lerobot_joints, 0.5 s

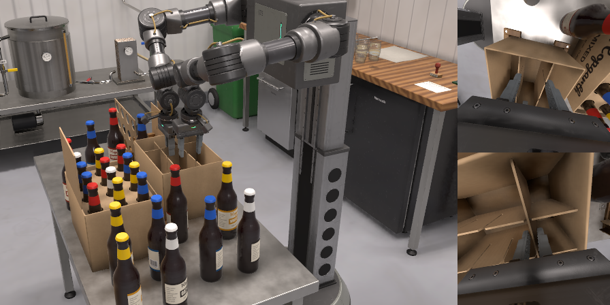R joints 85 13 -124 98 -56 -9 -8, 461 -126 165, 0 0 -100, 4 -100 0, 16. L joints 89 13 -111 106 -62 -8 92, 453 61 245, 1 -14 -99, 100 3 0, 50. Torso joints 895. Base. Camera 980 1502 988, -38 -81 -44, -91 42 0
{"right_j1.pos": 85.2, "right_j2.pos": 12.7, "right_j3.pos": -123.5, "right_j4.pos": 98.0, "right_j5.pos": -56.2, "right_j6.pos": -9.1, "right_j7.pos": -8.2, "right_grip.pos": 15, "left_j1.pos": 88.5, "left_j2.pos": 13.5, "left_j3.pos": -110.8, "left_j4.pos": 105.8, "left_j5.pos": -61.6, "left_j6.pos": -7.6, "left_j7.pos": 92.0, "left_grip.pos": 45, "t1.pos": 895.4, "forward.pos": 0.0, "left.pos": 0.0, "turn_left.pos": 0.0}

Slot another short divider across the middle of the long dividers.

{"right_j1.pos": 94.1, "right_j2.pos": 17.7, "right_j3.pos": -119.0, "right_j4.pos": 108.6, "right_j5.pos": -62.2, "right_j6.pos": -4.7, "right_j7.pos": 0.9, "right_grip.pos": 20, "left_j1.pos": 97.3, "left_j2.pos": 21.4, "left_j3.pos": -111.0, "left_j4.pos": 114.7, "left_j5.pos": -64.1, "left_j6.pos": 0.4, "left_j7.pos": 75.5, "left_grip.pos": 45, "t1.pos": 891.8, "forward.pos": 0.0, "left.pos": 0.0, "turn_left.pos": 0.0}
